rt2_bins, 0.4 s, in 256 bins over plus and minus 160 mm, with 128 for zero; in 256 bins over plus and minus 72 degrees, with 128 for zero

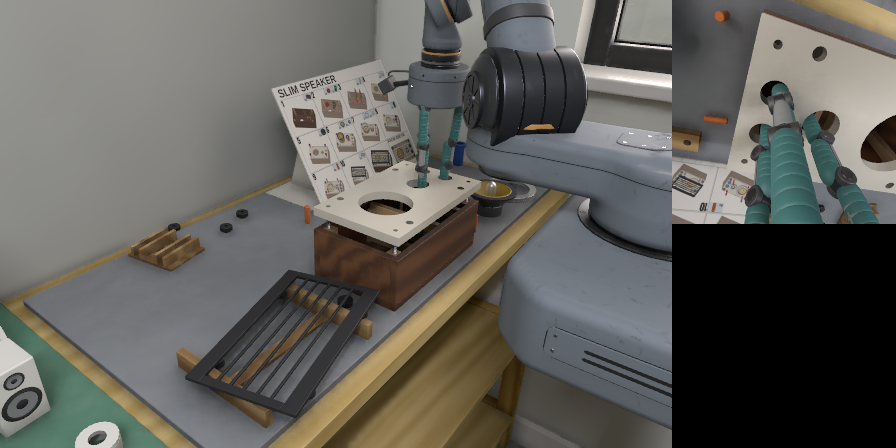R 446 -235 144, 1 1 -100, -86 51 0, 34. Base. Camera 20 584 524, 55 -70 -47, -79 -62 0

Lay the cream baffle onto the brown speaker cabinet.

0 128 128 124 128 128 128 204 128 128 128
